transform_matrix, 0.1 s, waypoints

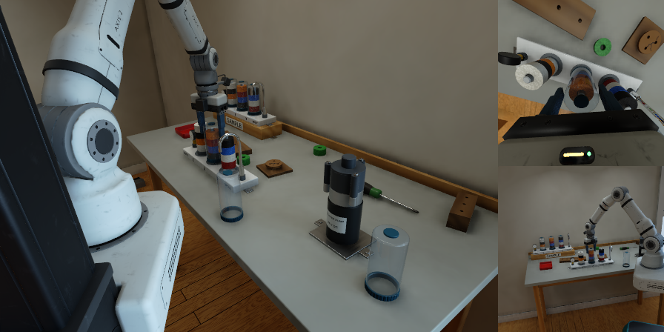R 553 -175 134, 0 1 -100, -59 -81 0, 68. Base. Camera -412 -259 465, 90 -3 -44, -6 -100 -6
matrix: 0.808 -0.589 -0.004 0.553 -0.589 -0.808 0.005 -0.175 -0.007 -0.002 -1.000 0.134; gripper: 0.068
base: 0.000 0.000 0.000

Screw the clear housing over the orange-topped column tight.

matrix: 0.815 -0.579 0.000 0.553 -0.579 -0.815 0.005 -0.175 -0.003 -0.005 -1.000 0.134; gripper: 0.053
base: 0.001 0.000 0.001
